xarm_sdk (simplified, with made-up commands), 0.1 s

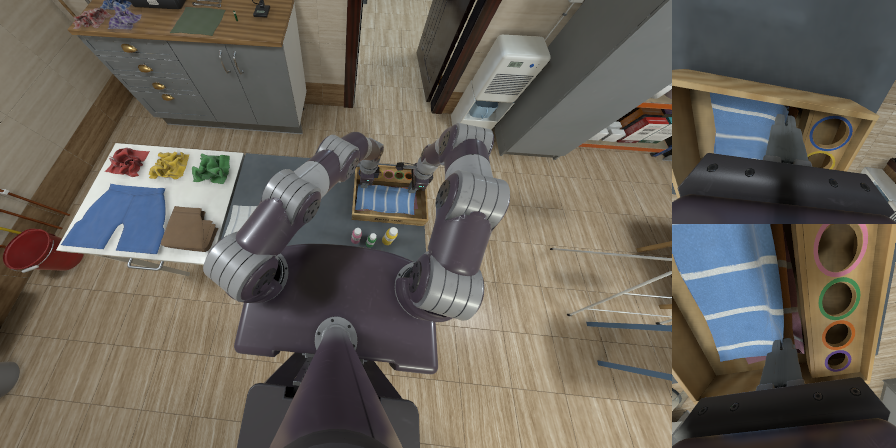R 513 -274 868, -1 0 -100, 100 1 -1, 2. L 517 -69 870, 0 0 -100, 100 0 0, 2. Base. Camera 0 3 1713, 36 4 -93, 9 -100 0
right.set_servo_cartesian([513.2, -274.0, 868.3, -179.6, -0.1, 90.4])
right.set_gripper_position(20)
left.set_servo_cartesian([517.5, -69.2, 869.9, 180.0, -0.2, 89.9])
left.set_gripper_position(20)
base.move(0.0, 0.0, 0.0)

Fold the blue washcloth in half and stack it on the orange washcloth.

right.set_servo_cartesian([517.3, -273.9, 866.2, -179.7, -0.2, 90.4])
right.set_gripper_position(6)
left.set_servo_cartesian([521.2, -68.6, 866.9, 179.9, -0.1, 89.9])
left.set_gripper_position(11)
